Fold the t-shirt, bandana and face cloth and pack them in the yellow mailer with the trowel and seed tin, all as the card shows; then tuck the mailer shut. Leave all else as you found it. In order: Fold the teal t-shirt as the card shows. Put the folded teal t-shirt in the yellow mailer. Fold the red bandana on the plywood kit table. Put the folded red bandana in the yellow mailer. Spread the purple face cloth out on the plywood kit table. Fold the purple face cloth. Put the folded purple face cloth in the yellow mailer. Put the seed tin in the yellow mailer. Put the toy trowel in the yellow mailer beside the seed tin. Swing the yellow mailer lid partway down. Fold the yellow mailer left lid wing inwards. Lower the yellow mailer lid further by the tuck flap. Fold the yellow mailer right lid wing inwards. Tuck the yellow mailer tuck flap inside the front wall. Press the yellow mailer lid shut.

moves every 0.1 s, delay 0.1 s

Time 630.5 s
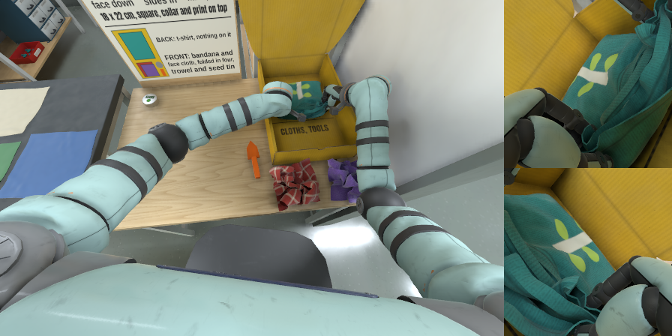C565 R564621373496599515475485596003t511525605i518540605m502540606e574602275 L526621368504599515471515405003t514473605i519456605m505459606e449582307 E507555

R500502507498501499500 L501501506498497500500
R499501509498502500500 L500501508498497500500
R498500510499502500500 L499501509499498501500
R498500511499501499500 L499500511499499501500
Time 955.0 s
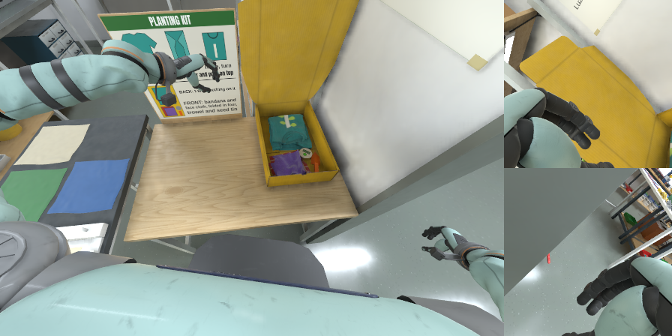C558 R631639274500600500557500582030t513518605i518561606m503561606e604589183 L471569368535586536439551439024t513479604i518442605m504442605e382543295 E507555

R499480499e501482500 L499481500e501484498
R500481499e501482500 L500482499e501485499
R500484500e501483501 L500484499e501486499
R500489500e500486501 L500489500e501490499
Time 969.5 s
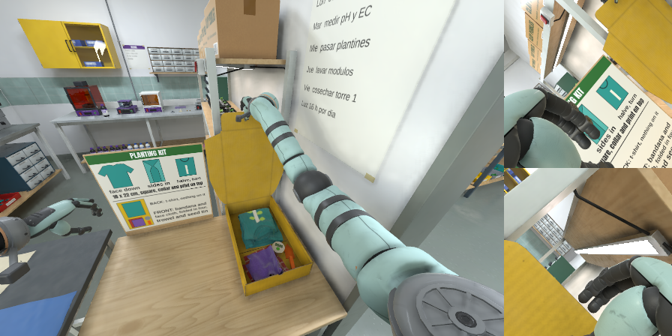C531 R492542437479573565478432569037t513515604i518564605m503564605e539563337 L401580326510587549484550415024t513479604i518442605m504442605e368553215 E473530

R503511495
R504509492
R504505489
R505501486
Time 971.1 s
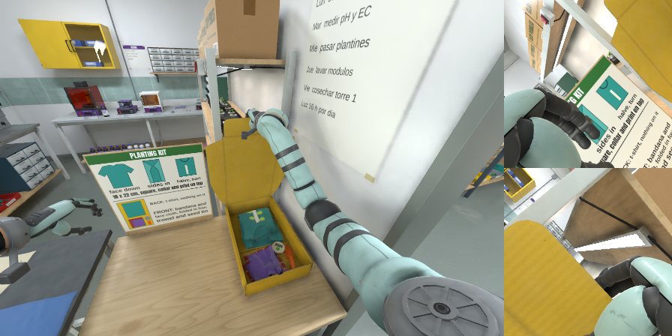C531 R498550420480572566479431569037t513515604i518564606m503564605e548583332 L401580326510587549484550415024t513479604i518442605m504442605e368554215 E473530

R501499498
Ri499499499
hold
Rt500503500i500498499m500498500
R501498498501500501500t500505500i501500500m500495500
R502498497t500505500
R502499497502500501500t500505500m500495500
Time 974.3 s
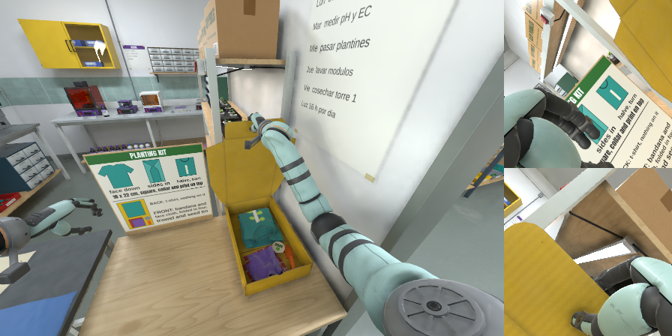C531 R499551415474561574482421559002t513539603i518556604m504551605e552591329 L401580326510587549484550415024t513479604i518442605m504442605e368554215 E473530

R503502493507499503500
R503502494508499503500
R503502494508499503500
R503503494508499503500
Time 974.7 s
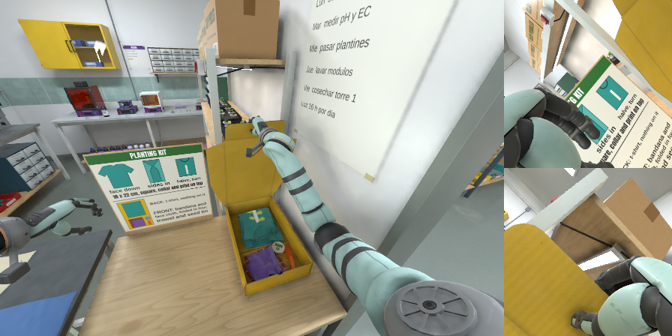C531 R500551413471553580485415551002t513539603i518557604m504551605e554596325 L401580326510586549484550415024t513479604i518442605m504442605e368554216 E473530

R503503494508499503500
R502503495508499503500
R502504495508499503500
R503504495507499503500
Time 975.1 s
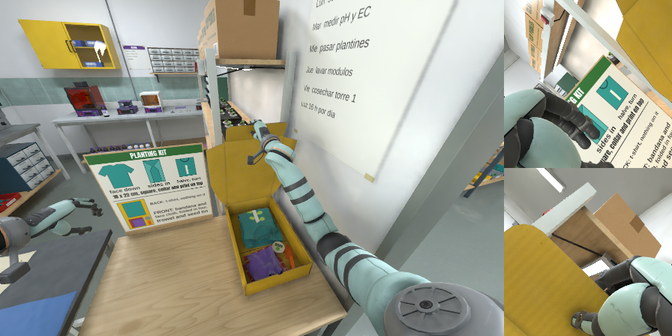C531 R501553410467541585488409540003t513539603i518558604m503551605e556602321 L401580326510586549484550415024t513479604i518442605m504442605e368554216 E473530

R502504495507499502500
R502505496507499502500
R502505496507499503500
R502506496507499503500
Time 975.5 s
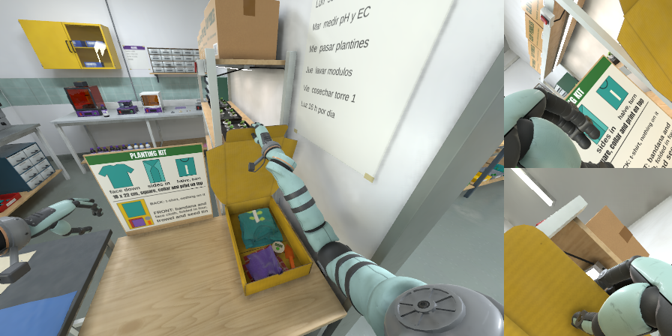C531 R501554408465532588490405530003t513540603i518558604m503551605e556606318 L401580326510586549484550415024t513479604i518442605m504442605e368554216 E473530

R502505497507499502500
R502504499t503509496m500493497
R501502501501500501500
hold
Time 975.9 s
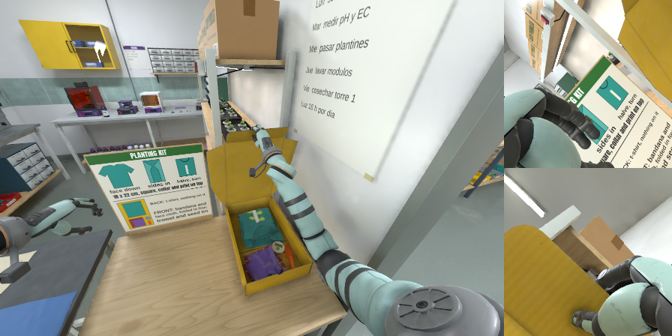C531 R502555407463524590492403523002t513540603i518558604m503552605e555610314 L401580327510586549484550415024t513479604i518442605m504442605e368554216 E473530

hold
R501504500504499502500
R502506498507499503500
R502507497508499503500
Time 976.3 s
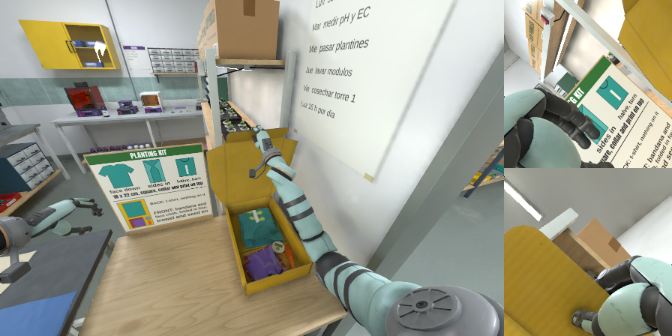C531 R502556406462520590494402519002t513540603i518558604m503552605e554611313 L401580327510586549484550415024t513479604i518442605m504442605e368554216 E473530

R502508497508499502500
R502508498507498503500
R502509499507498503500
R502509499507499502500t502507497m501492496
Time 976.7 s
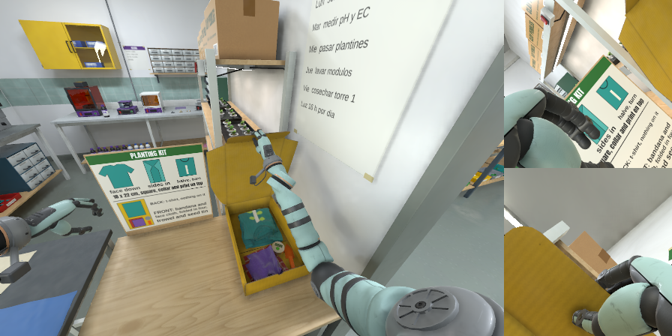C531 R502558405459508591498400508001t513541602i518557604m503552605e551615309 L401580327510586549484550415024t513479604i518442605m504442605e368554217 E473530

R501508499507500502500
R501508499507500503500m501491496
R501508499507500503500
R501508500506500502500t502505498m500490496
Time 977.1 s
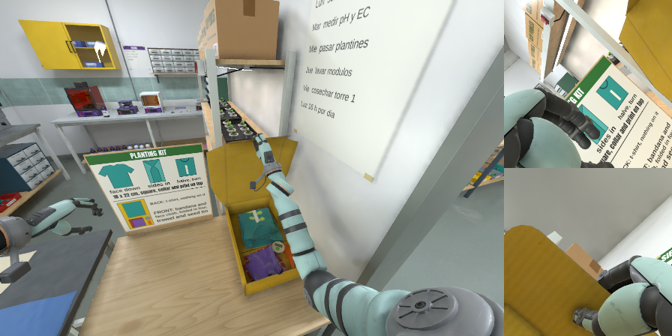C531 R503560404459498591500400498000t513542602i518556604m504553605e545617305 L401580327510586549484550415024t513479604i518442605m504442605e368554216 E473530

R501508500506500502500
R501508500506500502500
R500508501505500502500e487500496
R501508501505500502500
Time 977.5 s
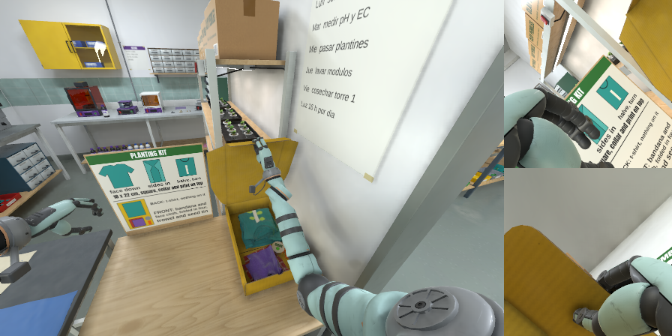C531 R503563403459486590504401486000t514542602i518555604m503553605e541618303 L401580327510586549484550415024t513479604i518442605m504442605e368554217 E473530

R501508500505500502500
R500507501504500502500m501489495
R500507501504500502500i500498500
R501507501505500502500
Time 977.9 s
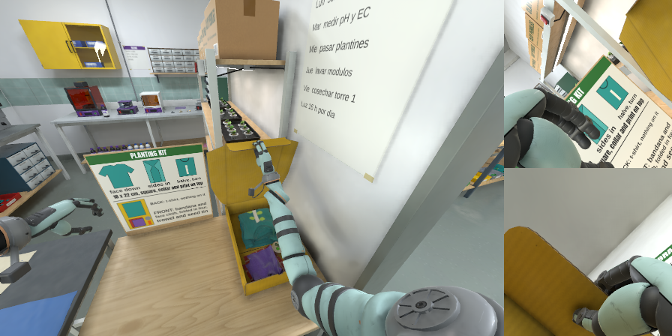C531 R503565402460478589507403479000t514542602i518555604m504553605e537618302 L401581327510586549484550415024t513479604i518442605m504442605e368554216 E473530

R500506501504500502500
R500504501502500501500t501505498
hold
hold
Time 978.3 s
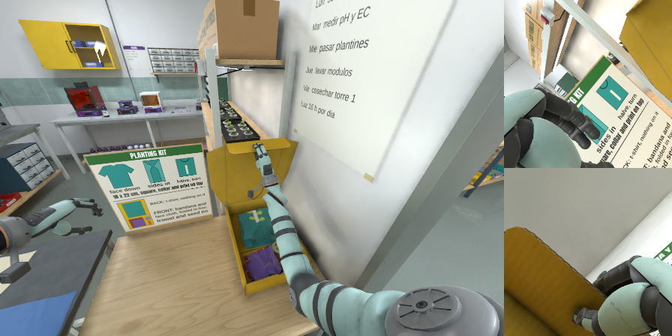C531 R503567402460472587508404473000t514542602i518554604m504553605e536617303 L401581327510586549484550415024t513479604i518442605m504442605e368554216 E473530

R500503500502500501500
R501506500504500501500
R500507501505500501500
R500507501505500502500
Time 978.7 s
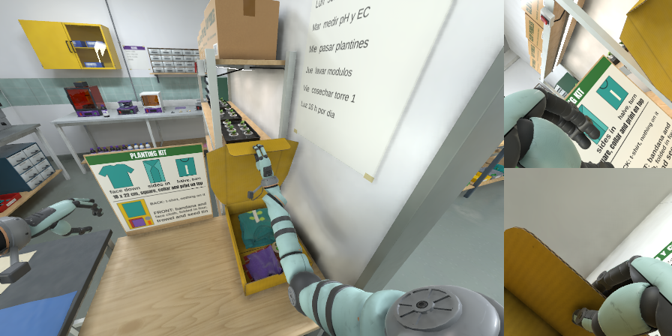C531 R503568402460468586509405469000t514542602i518554604m504553605e535617303 L401580327510586549484550415024t513479604i518442605m504442605e368554216 E473530

R500507500505500502500
R500507500505500502500
R500506501505500502500
R500506501505500501500
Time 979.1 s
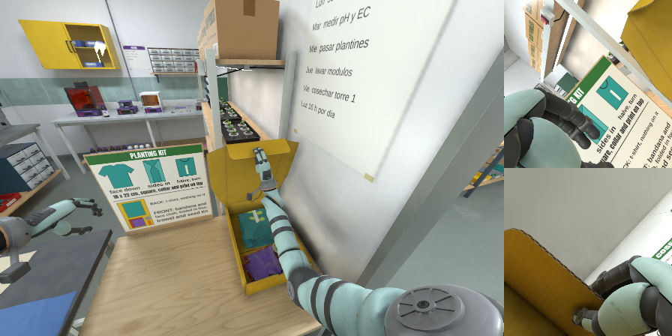C531 R503570402461460583512408462000t514541603i518554604m504553605e535615305 L401580326510586549484550415024t513479604i518442605m504442605e368554216 E473530

R501506501504500501500t501505497
R500505501503500502500
R500505501504500502500
R500505501504500501500t501505498
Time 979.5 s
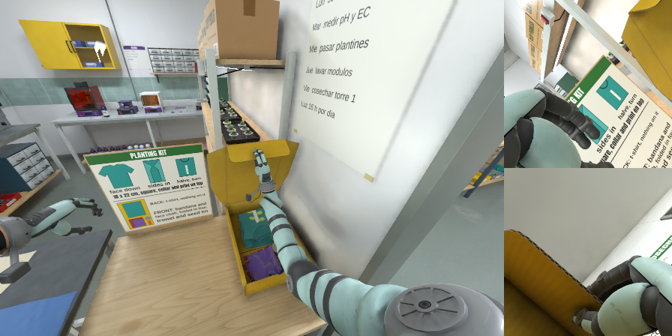C531 R503572402462453580514412455000t514541602i518554604m504553605e535613309 L401580326510586549484550415024t513479604i518442605m504442605e368554216 E473530

R500505501503500501500
R501505501503500501500
R501503501502500501500
R500501501
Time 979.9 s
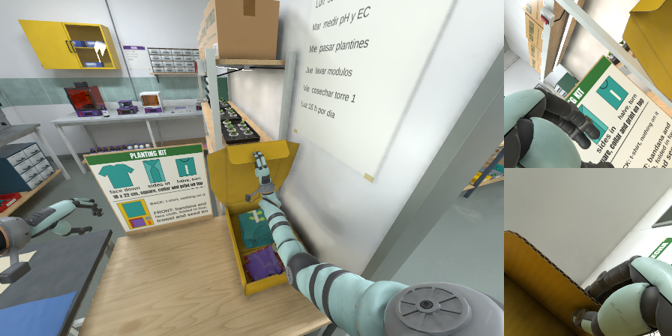C531 R503574402463447577516415449000t514540603i518554604m504553605e535610312 L401580326510586549484550415024t513479604i518442605m504442605e368554216 E473530

Rt500507497m500489495
hold
R501501499
R502501495498499499500
R503501491497499498500
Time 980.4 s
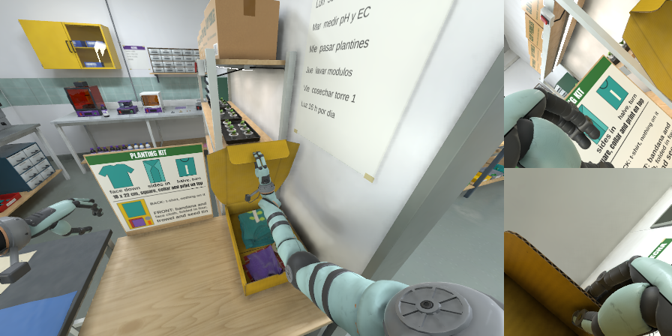C531 R503574402464447577516416449000t514541602i518554604m504552605e535609312 L401580326510586549484550415024t513479604i518442605m504442605e368554216 E473530

R504502489497499498500
R505502488497499499500
R504501488496499499500
R504501488496499499500
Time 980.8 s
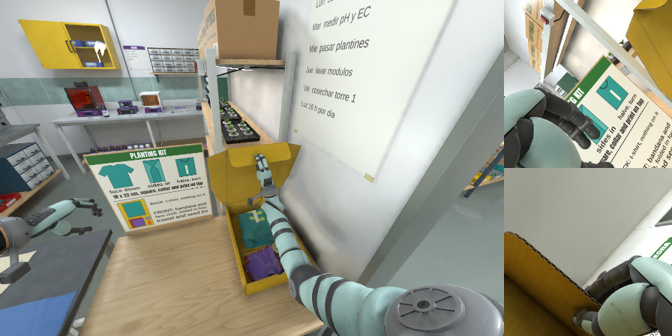C531 R505575397461451578514413453000t513541603i518554604m504552605e536615305 L401580326510586549484550415024t513479604i518442605m504442605e368554216 E473530

R504501489497499499500
R504501489497499499500
R504502489497499499500
R504502489497498499500
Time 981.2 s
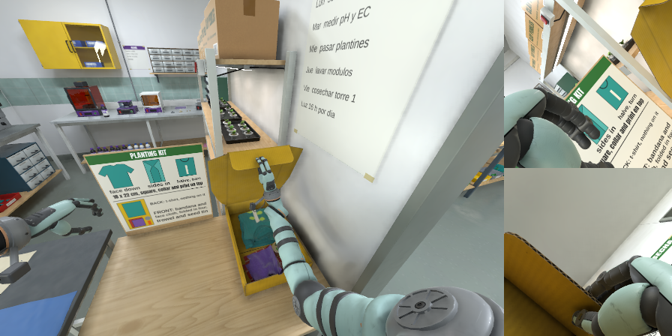C531 R506575393459456580513410457000t513541603i518554604m504552604e538620298 L401580326510586549484550415024t513479604i518442605m504442605e368554216 E473530

R504501489497498499500e510508488
R504501489497499499500e512507488
R504501489496499499500e511506488
R504501490496499498500e511506489
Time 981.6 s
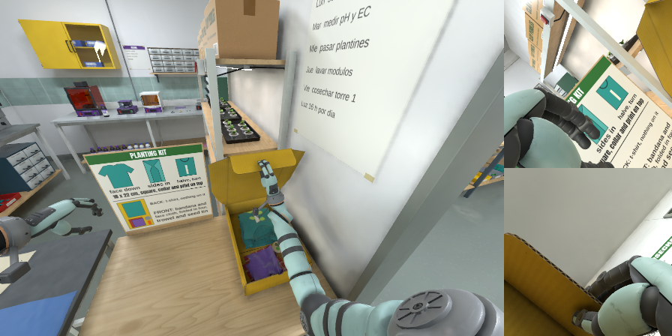C531 R508576388457461581512408462000t513540603i518554604m504552604e542624293 L401580326510586549484550415024t513479604i518442605m504442605e368554216 E473530

R504502490497499498500t502506498i500497499m500491496e511506490
R504502490497498499500e511505491
R502501494e507502495
Rt501507497m500491496
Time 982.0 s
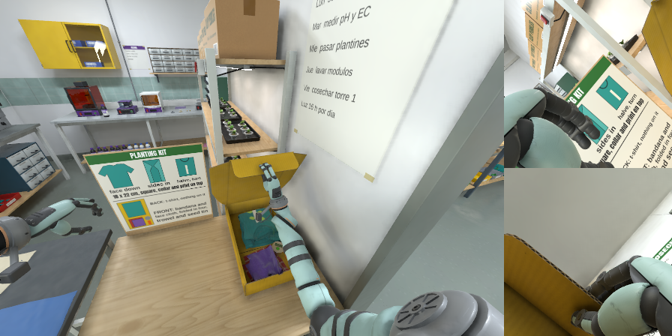C531 R509577383455466582510406467000t514540603i518553604m504551604e547626288 L401580326510586549484550415024t513479604i518442605m504442605e368554216 E473530

Rt501508497
hold
hold
L501500500
R501498500e500504501 L501503500e500507501
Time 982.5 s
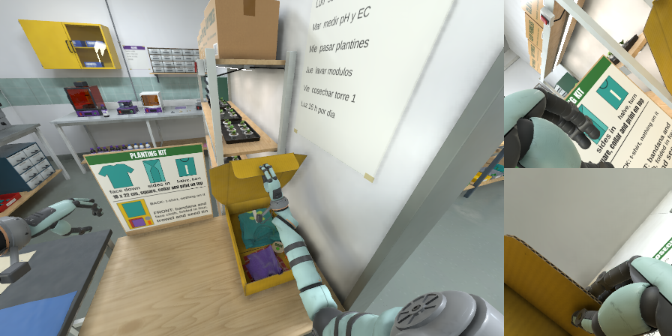C531 R509578383454466582510406467000t514540603i518552604m503552604e548626287 L401581327510586549484550415024t513479604i518442605m504442605e368554216 E473530

Ri500497499e500509502 L501507499e499512501
Re500512503 L501510499e499515501
Re500514504 L501511500e499517501
Re500516505 L501513500e499519501
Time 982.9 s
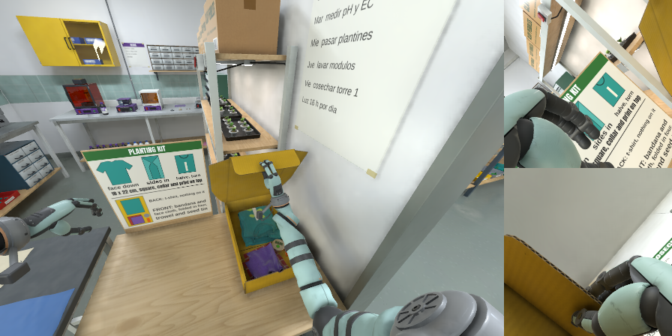C531 R510574382454466582510406467000t514540603i518552604m503551604e548625287 L402581326510587549484550415024t513479604i518442605m504442605e369554216 E473530

Re500518506 L501516500e498520501
Re500519507 L501517500e498521501
Re500519508 L501518500e498523501
Re500519508 L501518499e498523501
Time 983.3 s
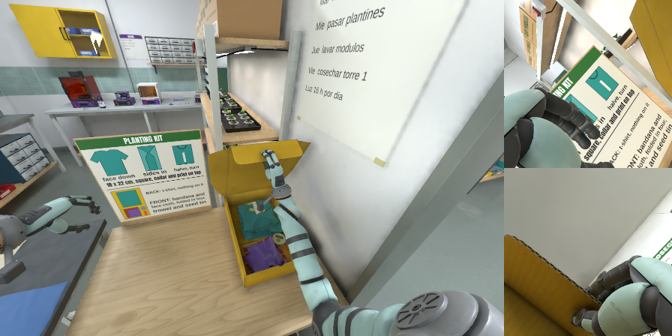C532 R511566380454466582510406467000t514540603i518552604m503552604e549625287 L403580324510587549484550415024t513479604i518442605m504442605e369555214 E473530

Re500519509 L501518499e498522501
Re500519510 L501518500e498522502
Re500519511 L501518500e498522502
Re500517510 L501516499e498520501
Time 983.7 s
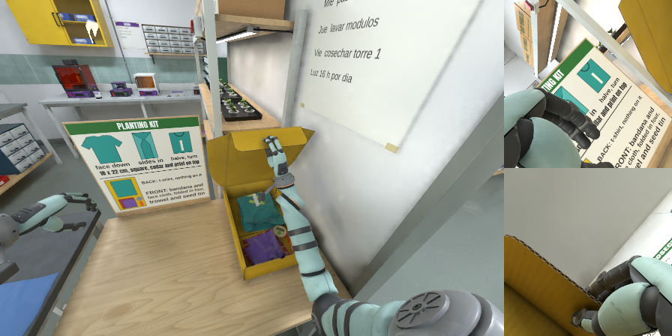C534 R513555377454466582510406467000t514540603i518552604m503551604e552623287 L405580321510587549484550415024t513479604i518442605m504442605e370555211 E473530

Re500515510 L501514499e498518501
R501498499e500512509 L501511499e498516502
R501499499e500510507 L501509499e499513501
Re499507505 L501506499e499510501
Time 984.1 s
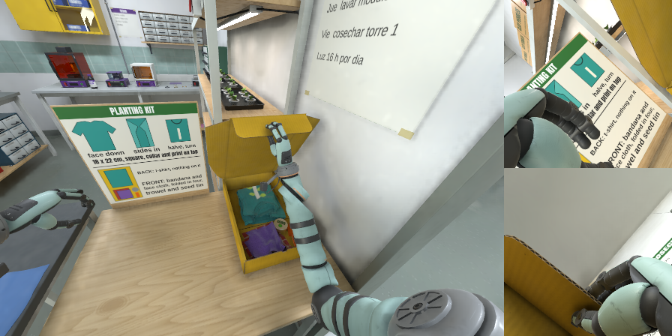C535 R514548374454466582510406467000t514540603i518552604m503551604e554623289 L406578318510587549483550415024t513479604i518442605m504442605e370556208 E473530

L501503499e499507500
R500499500 Le500504501
hold
hold
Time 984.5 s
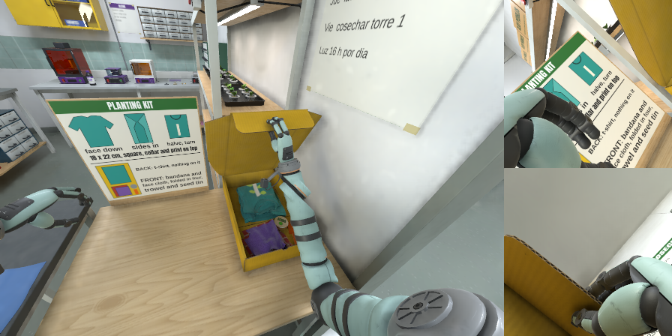C535 R515545372455466582510406467000t513540603i518552604m503551604e554622289 L407577316510586549483550415024t513479604i518442605m504442605e370556207 E473530

hold
hold
Rt501510495i500495498m501490496 L503498502500500498500t500506500i500494500m500494500
Rt502516492i499491497m501488495 L505496505501499496500t500510500i500490500m500490500
Rt502517492m501487495 L507496507501499494500
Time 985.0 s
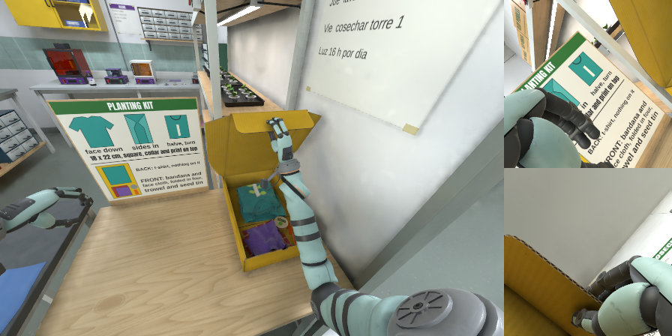C535 R515545373455466582510406467000t513540603i518552604m503551604e554622289 L407577317511586549484550415027t513480604i518441605m504441605e370556208 E473530

L508495508501499493500
Rm500487494 L509494510501499492500
Rt502517491 L510493512501498492500
L511493513502498491500
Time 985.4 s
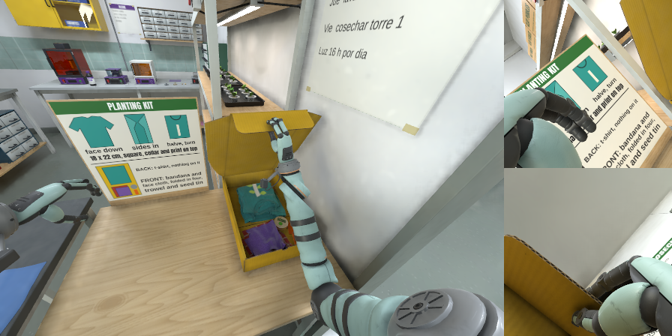C535 R515545373455466582510406467000t513541603i517551603m504551605e554622289 L411576321519584551491553416044t513489604i518433605m504432605e371559212 E473530

R501500500 L512492513502498490500
L513492514502498489500
L514491516502498488500
L516490518502498487500
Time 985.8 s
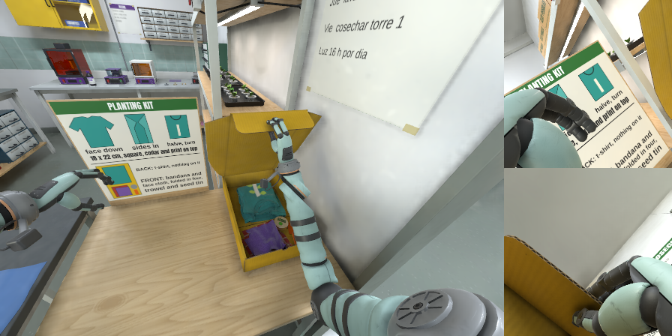C535 R515545373455466582510406467000t513541603i517551603m502551605e554622289 L415573326528580553500555417044t513489604i518432605m504432605e372565219 E473530

L517490519502498487500
L518490519502498487500
L519489520502497486500
L520488521502497485500
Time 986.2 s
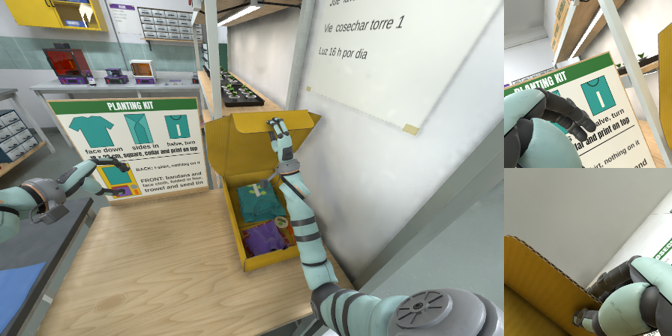C535 R515545372455466582510406467000t513541603i517551603m502551605e554622289 L423568336544570556516556418044t513489604i518432605m504432605e376572229 E473530

L520488521503497486500
L521488522503497487500
L521487523502498488500
L521486525502498490500
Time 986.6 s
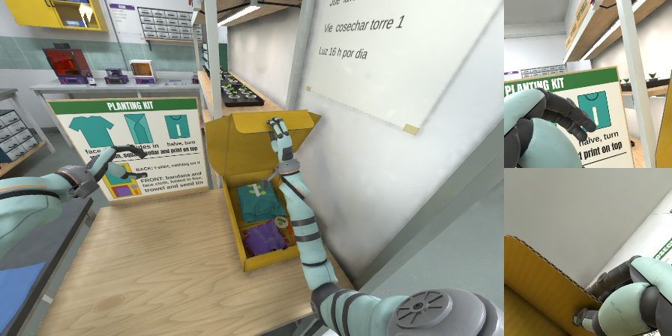C535 R515545372455466582510406467000t513541603i517551603m502551605e554622289 L433563346555557561531553421044t513489604i518432605m504432605e385580240 E473530

L521484526502498491500
L521483526501498492500
L522483526501498492500
L522485524502498492500
